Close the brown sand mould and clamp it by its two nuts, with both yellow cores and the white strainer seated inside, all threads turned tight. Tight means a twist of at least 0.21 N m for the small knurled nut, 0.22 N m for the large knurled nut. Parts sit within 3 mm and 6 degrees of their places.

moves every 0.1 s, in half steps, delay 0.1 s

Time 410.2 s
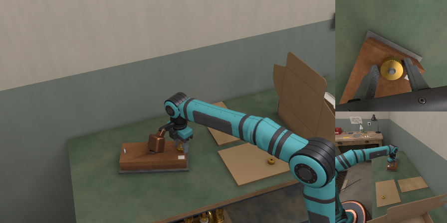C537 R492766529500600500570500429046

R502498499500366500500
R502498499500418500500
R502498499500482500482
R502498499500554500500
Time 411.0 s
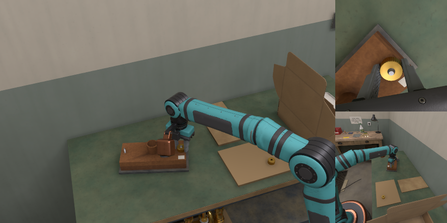C537 R493767529500600500574500433037

R500498500500634500500
R500498500502634499500
R500498500502634499500
R498498501502634499500
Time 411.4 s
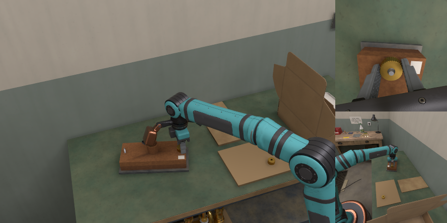C537 R493767528501600500507500400037

R498498501500632500500
R498498501501632502500
R498498501503632501500
R499498503503634501500
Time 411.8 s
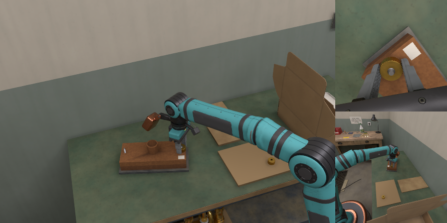C537 R493767528501600499445499417037

R499498503503634501500
R499498503502634499500
R499496503502630499500
R499496503502612499500
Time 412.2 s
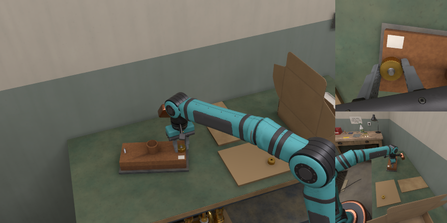C537 R493767528500600499401500486037

R501496502502592499500
R501496502503576498500
R502496503503570498500
R502496503502568499500
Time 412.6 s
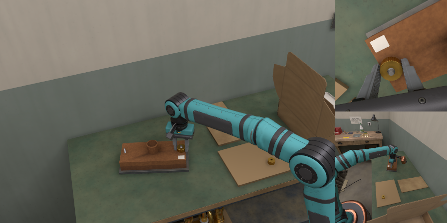C537 R492767528500600499405500530037

R501496502502568499500
R500496500500568500500
R499496498500568500500
R502498499500488500500
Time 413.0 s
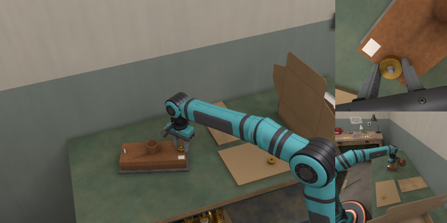C537 R493767529500600500425500566038

hold
hold
hold
hold
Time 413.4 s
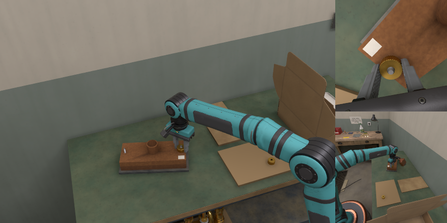C537 R493767529500600500416500555037

R502498499500516500500
R502498499500532500500
R502498499500546500500
R502498499500552500500
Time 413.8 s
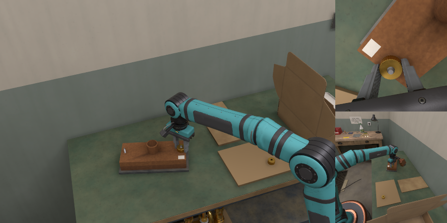C537 R493767529500600500424500564038

R502498499500550500500
R502498499500550500500
R502496499500548500500
R502496499500546500500
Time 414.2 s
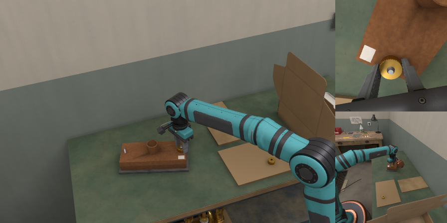C537 R493767529500600500444500583037

R500496500500534500500
hold
hold
hold
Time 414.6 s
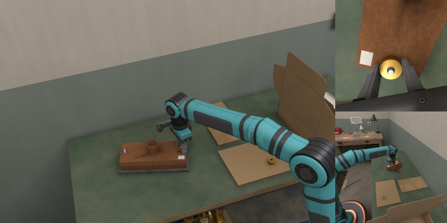C537 R493767529500600500456500590037

hold
R502498499500500500500
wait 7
R502498499500500500510
hold
hold
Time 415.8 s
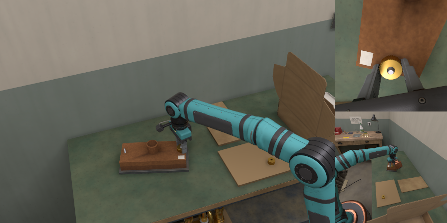C537 R493767529500600500456500590042

hold
R502490499
R503468501501502502500
R507442501501500502500
R522418499500488500500
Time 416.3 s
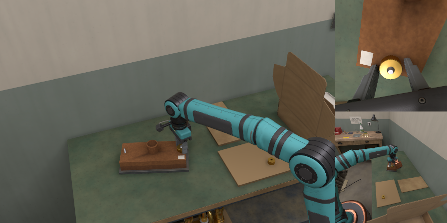C537 R493765529500600500456500590047

R543406495500470500503
R572418490500448500500
R592438485498430501500
R609462483498420501500
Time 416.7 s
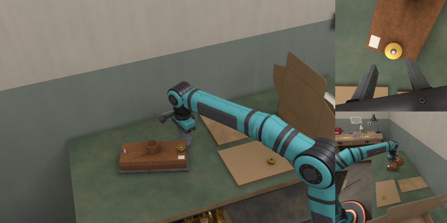C537 R500751528500600500441500581050

R615480484500416500500
R617492483500414500500
R617500483500414500500
R616506482500414500500
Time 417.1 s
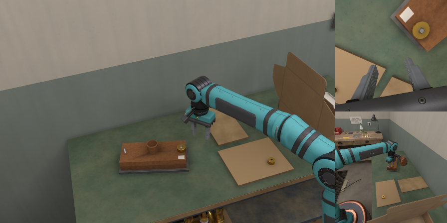C537 R518748525500600500410500544050

R614510482500414500500
R616510482501414502500
R616510482501412502500
R616512482500412500500
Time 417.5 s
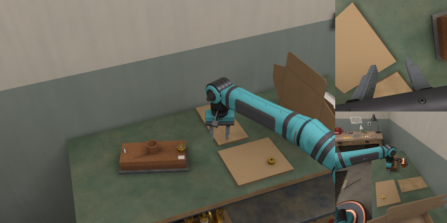C537 R537750523500600499400500496050

R616514482502414499500
R614518482502414499500
R614522482500414500500
R614526482500414500500
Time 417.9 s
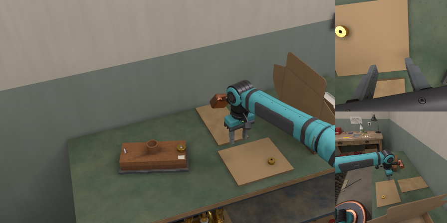C537 R556753520500600500414500449050

R614532482500414500500
R610540484500418500500
R603550484500422500500
R588560485500434500500
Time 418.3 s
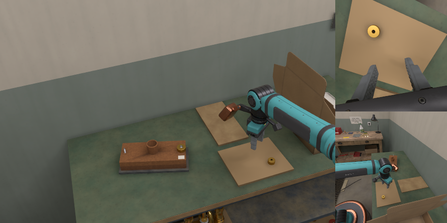C537 R572757518500600500443500418050

R571564488500448500500
R547560490502466499500
R527550494502480499500
R510532497
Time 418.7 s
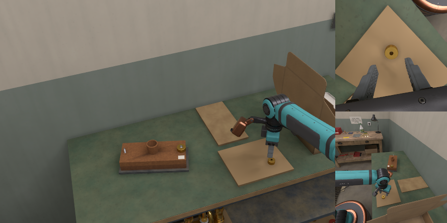C537 R585769516499600500474500403050

hold
hold
hold
hold
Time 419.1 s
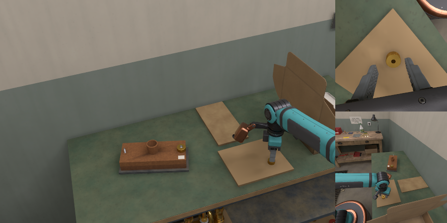C537 R586772516500600500476500403050

hold
hold
hold
R498498497
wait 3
R501500497
R502516495
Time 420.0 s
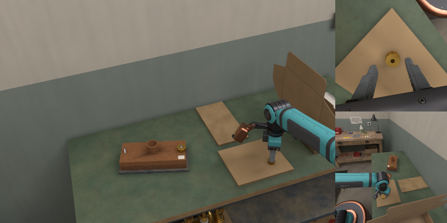C537 R586772516500600500476500403050

R501534493500502500500
R501544493
R500542496
R501526497500500500500
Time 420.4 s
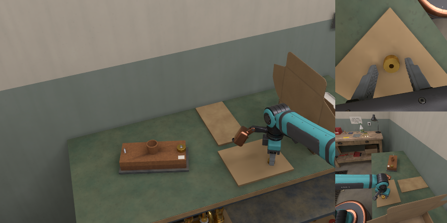C537 R586777515500600500476500403050

hold
hold
hold
R500498500500500500469
hold
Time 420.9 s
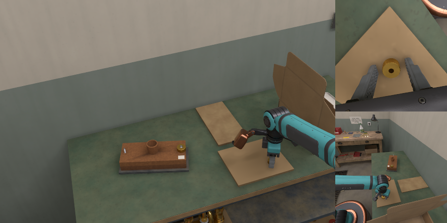C537 R586780515500600500476500403050

hold
R501498497
R501494497
R499478498
R493460499500496500500
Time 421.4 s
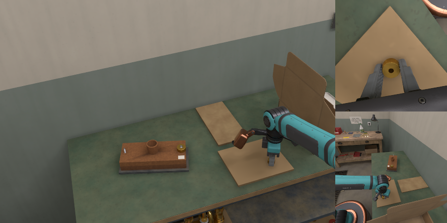C537 R586780515500600500476500403029

R467442502500486500500
R438434504500472500500
R400430510500456500500
R373430514500442500500
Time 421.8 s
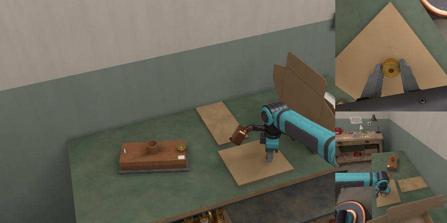C537 R580771516500600500485500401029

R355434514498434501500
R346436515498432501500
R344440516498430501500
R344442516499430503500
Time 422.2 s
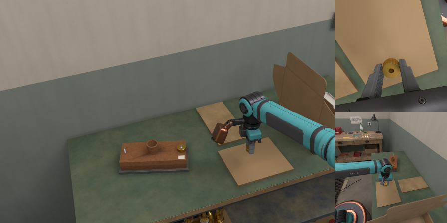C537 R560762518501600500516500401029

R344446516499430503500
R341448515499430503500
R341448515501430502500
R342450517500430500500
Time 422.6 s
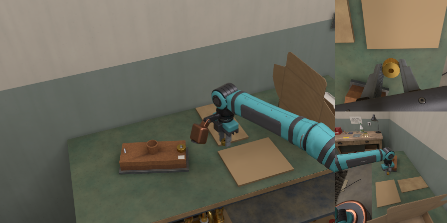C537 R531752521500600500557500418029

R350452515500432500500
R357456515498436501500
R359462514499436503500
R356470513499434503500
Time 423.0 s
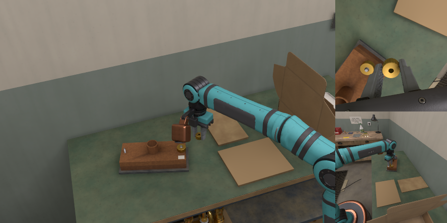C537 R509745523501600500582499442029

R347482512501428502500
R339492511500426500500
R337500511500424500500
R337506511500424500500
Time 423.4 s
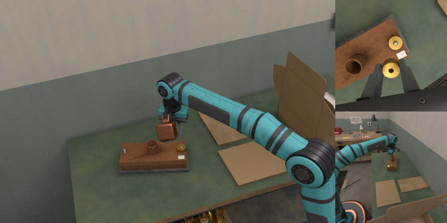C537 R481742526500600500599499484029

R338512510501422502500
R341520511499422503500
R348530511499426503500
R361540509498434501500
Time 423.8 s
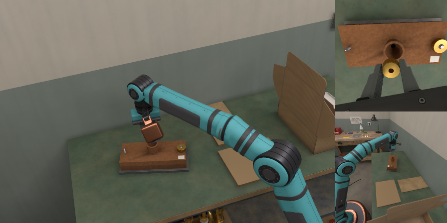C537 R454744528500600500596500528029

R385550507501446502500
R413556505501458502500
R447554504501472502500
R473546501
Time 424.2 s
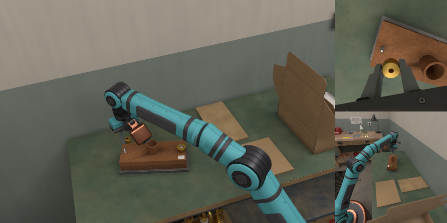C537 R436752529500600499584500554029

R490532499500494500500
hold
hold
hold
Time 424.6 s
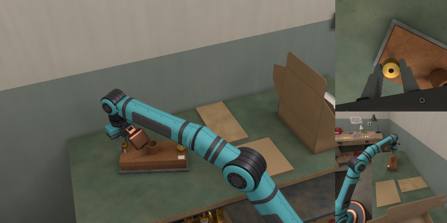C537 R432758529500600500581500559029

hold
hold
hold
R505494502
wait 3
R503496498
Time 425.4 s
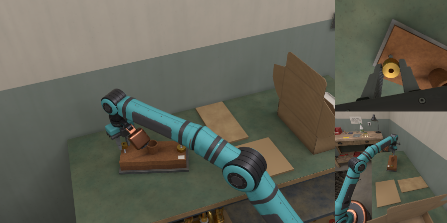C537 R432758529500600500581500559029

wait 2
R503498501
R499502503
R498506505
R499508503
R501508502
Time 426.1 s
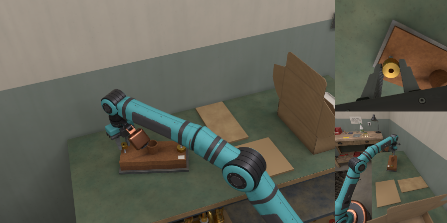C537 R432759530500600500581500559029

R503508501
R503508501
R503510501
R502510499
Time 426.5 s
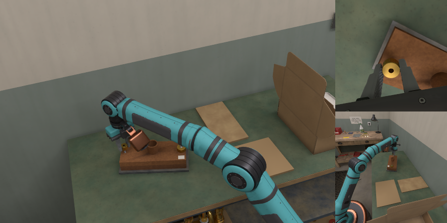C537 R432762530500600499581500559029

R502510499
R503510498
R503510498
R503510498
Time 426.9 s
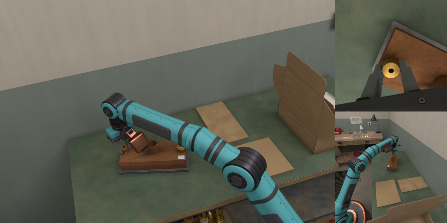C537 R432764530500600500581500559029

R502510499
R502508499
hold
R502496499
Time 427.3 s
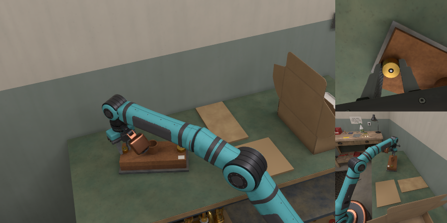C537 R432765530500600500581500559029

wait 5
R503496498500516500500
R503498498500538500500
R503498498500576500500
R503498498500610500500
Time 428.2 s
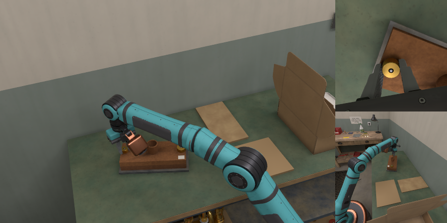C537 R432765530500600500590500544029

R503498498500634500500
R503498498500644500500
R503496498500648500500
R503496498500648500500
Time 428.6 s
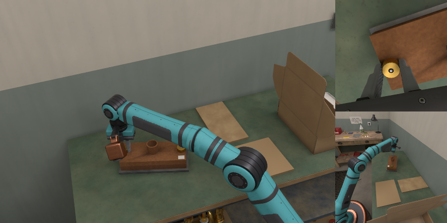C537 R431765530500600500595500469029

R503496498500648500500
R503496498500646500500
R503496498499646498500
R503496498499648498500
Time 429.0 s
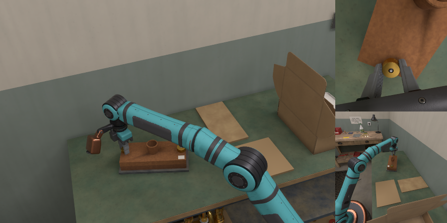C537 R431765530500600500541500409029

R503496498499648498500
R503496498500648500500
R503496498500648500500
R503496498499648498500
